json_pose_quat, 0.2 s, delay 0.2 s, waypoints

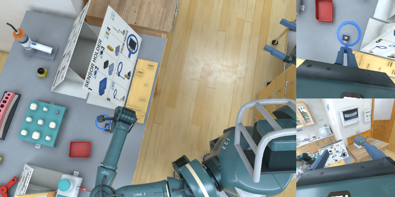R 353 -261 523, 89 45 -7, 45 -89 0, 110. L 432 373 152, 21 27 -94, 77 -64 -1, 11. Base. Camera 138 350 1385, 25 -13 -96, -48 -88 -1
{"right": {"position": [0.353, -0.261, 0.523], "rotation": [0.158, -0.711, -0.172, -0.663], "gripper": 0.110}, "left": {"position": [0.432, 0.373, 0.152], "rotation": [0.080, -0.891, -0.419, -0.155], "gripper": 0.011}, "base": [0.000, 0.000, 0.000]}

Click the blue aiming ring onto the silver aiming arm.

{"left": {"position": [0.432, 0.373, 0.123], "gripper": 0.000}, "base": [0.000, 0.000, 0.001]}
